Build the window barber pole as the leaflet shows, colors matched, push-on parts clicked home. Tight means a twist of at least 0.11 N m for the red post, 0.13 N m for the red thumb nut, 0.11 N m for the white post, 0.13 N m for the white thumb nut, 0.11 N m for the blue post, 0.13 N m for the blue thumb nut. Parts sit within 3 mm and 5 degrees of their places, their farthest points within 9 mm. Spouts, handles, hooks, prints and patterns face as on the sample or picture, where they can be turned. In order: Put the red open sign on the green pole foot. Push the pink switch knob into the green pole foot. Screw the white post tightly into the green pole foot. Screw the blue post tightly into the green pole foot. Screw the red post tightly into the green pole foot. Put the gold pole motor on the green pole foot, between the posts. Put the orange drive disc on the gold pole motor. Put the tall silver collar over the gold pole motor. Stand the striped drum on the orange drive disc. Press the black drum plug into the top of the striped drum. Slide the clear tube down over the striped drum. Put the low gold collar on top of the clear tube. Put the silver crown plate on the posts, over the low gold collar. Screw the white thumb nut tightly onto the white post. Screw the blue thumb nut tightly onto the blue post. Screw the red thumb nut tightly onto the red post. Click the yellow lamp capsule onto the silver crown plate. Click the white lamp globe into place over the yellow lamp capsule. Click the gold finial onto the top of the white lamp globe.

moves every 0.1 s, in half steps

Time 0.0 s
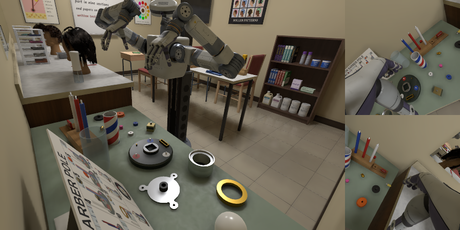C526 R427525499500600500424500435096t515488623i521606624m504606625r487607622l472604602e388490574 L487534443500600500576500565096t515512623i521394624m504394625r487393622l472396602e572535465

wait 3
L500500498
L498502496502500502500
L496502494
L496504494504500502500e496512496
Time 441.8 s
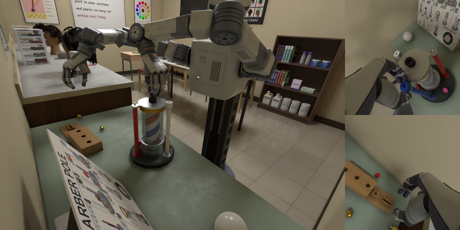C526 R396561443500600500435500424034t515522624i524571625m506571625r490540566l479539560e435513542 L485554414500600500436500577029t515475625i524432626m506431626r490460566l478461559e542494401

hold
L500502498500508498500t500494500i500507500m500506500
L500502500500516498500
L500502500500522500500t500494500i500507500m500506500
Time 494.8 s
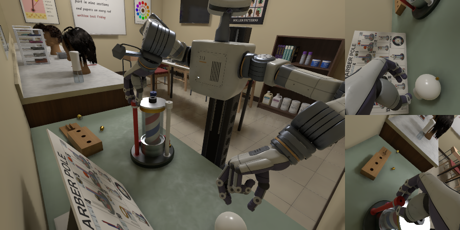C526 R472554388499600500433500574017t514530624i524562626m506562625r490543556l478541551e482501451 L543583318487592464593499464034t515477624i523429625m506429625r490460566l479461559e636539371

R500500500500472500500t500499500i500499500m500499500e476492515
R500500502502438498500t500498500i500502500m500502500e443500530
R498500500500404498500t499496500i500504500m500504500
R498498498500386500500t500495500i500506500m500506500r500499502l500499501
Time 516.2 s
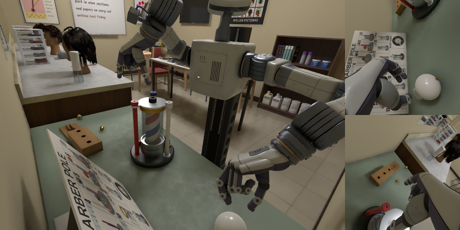C526 R471536389501600500412501548072t515488623i515606623m506544574r490540566l478539559e480489458 L543583317486592464593500464034t515477624i523429625m506429625r490460566l479461559e636539371

R456510511500486492500e455508523
R440512516500480490500e439514530
R429514522500476488500e429518540
R419516526500472486500e423520550
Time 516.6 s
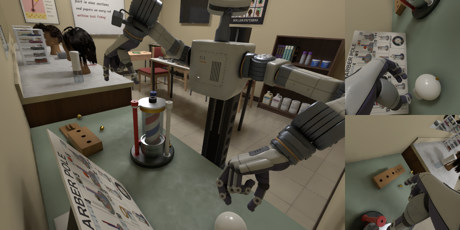C526 R459538393508600501407507535072t515488623i515606623m506544574r490540566l478539559e469492464 L543583317486592464593500464034t515477624i523429625m506429625r490460566l479461559e636539371

R409518533498470488500e416526560
R403520539496466490500e414530572
R399520547494464492500e416536582
R396518555494464494500e419540590
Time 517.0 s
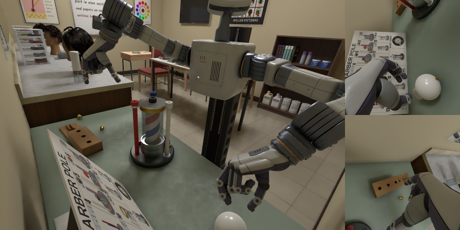C526 R439542401515599502402515511072t515488623i515606623m506544574r490540566l478539559e452498478 L543583317487592464593499464034t515477624i523429625m506429625r490460566l479461559e636539371

R398516561494466500500e427544594
R400514567494466504500e435544598
R406514569494468508500e445544599
R412510572494472510500e455542597
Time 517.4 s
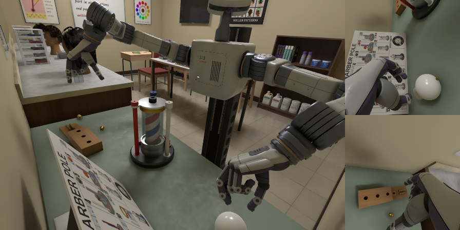C526 R419545414512599501401512488072t515488623i515606623m506544574r490540566l478539559e438507498 L543583318486592464593500464034t515477624i523429625m506429625r490460566l479461559e636539371

R422506570496474512500e468538589
R432504566498478512500e476536581
R446502557498482512500e484528570
R459500547500488512500e490520556
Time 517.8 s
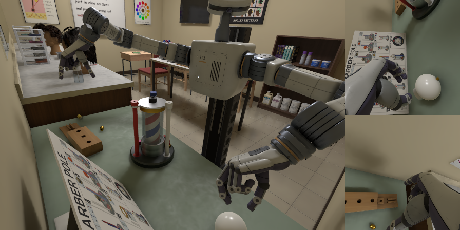C526 R406546427503600500404503473072t515488623i515606623m506544574r490540566l478539559e433514514 L543583318486592464593500464034t515477624i523429625m506429625r490460566l479461559e636539371

R469500535500492510500e493520538
R483498522500496506500e495514522
R494500510500498502500e498506508
Re500500502
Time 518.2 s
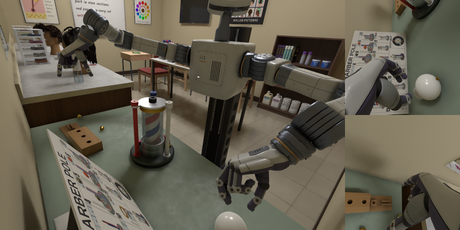C526 R402545431500600500405500470072t515488623i515606623m506544574r490540566l478539559e432516520 L543583318487592464593499464034t515477624i523429625m506429625r490460566l479461559e636539371

R500500498
hold
hold
R494516512500496500500t500508501i500485502
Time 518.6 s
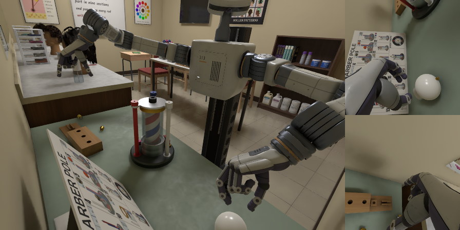C526 R402545431500600500405500470071t515488623i515605623m506544574r490540566l478539559e432516520 L543583318487592464593499464034t515477624i523429625m506429625r490460566l479461559e636539371

R485532524500490500500t500511501i500481502
R473556541500484500500t500513501i500484501
R465570551500480500500t500512500i500487500
R460578557500478500500t500512500i500488500
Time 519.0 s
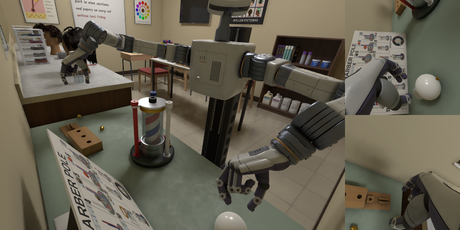C526 R397557440500600500409500459044t515504624i515583625m506544574r490540566l478539559e432522530 L543583318486592464593500464034t515477624i523429625m506429625r490460566l479461559e636539371

R460580559500476500500t500513500i500488500e508530574
R460580559500476500500t500512500i500489500
R460580559500476500500t500511500i500495500
R460582559500476500500t500509500i500496500
